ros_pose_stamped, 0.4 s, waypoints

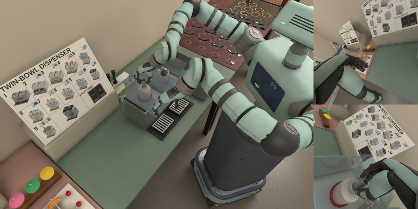R 567 -238 1063, 3 1 -100, 91 -40 2, 23, tips 12 22 104, 20 57 105, 5 57 105. L 542 19 1162, 1 0 -100, -100 -4 -1, 65, tips 13 0 105, 20 -78 106, 6 -78 105. Base. Camera 718 477 1807, -18 -60 -78, -96 28 1
right_pose: {position: {x: 0.5669, y: -0.2376, z: 1.0625}, orientation: {x: 0.838, y: 0.546, z: 0.014, w: 0.003}}
right_gripper: {position: 0.0230}
right_thumb: {thumb_x: 0.0121, thumb_y: 0.0216, thumb_z: 0.1043}
right_index: {index_x: 0.0202, index_y: 0.0573, index_z: 0.1053}
right_middle: {middle_x: 0.0052, middle_y: 0.0571, middle_z: 0.1051}
left_pose: {position: {x: 0.5418, y: 0.0186, z: 1.1622}, orientation: {x: -0.720, y: 0.694, z: -0.003, w: 0.002}}
left_gripper: {position: 0.0651}
left_thumb: {thumb_x: 0.0130, thumb_y: -0.0005, thumb_z: 0.1047}
left_index: {index_x: 0.0205, index_y: -0.0782, index_z: 0.1057}
left_middle: {middle_x: 0.0057, middle_y: -0.0781, middle_z: 0.1055}
base: {forward: 0.0000, left: 0.0000, turn_left: 0.000}

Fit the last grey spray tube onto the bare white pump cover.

right_pose: {position: {x: 0.5661, y: -0.2432, z: 1.0949}, orientation: {x: 0.838, y: 0.545, z: 0.014, w: 0.003}}
right_gripper: {position: 0.0229}
right_thumb: {thumb_x: 0.0123, thumb_y: 0.0211, thumb_z: 0.1044}
right_middle: {middle_x: 0.0052, middle_y: 0.0566, middle_z: 0.1051}
left_pose: {position: {x: 0.5419, y: 0.0186, z: 1.1621}, orientation: {x: -0.720, y: 0.694, z: -0.003, w: 0.002}}
left_thumb: {thumb_x: 0.0130, thumb_y: -0.0003, thumb_z: 0.1046}
left_index: {index_x: 0.0204, index_y: -0.0778, index_z: 0.1056}
left_middle: {middle_x: 0.0057, middle_y: -0.0783, middle_z: 0.1055}
base: {forward: 0.0000, left: -0.0002, turn_left: 0.000}
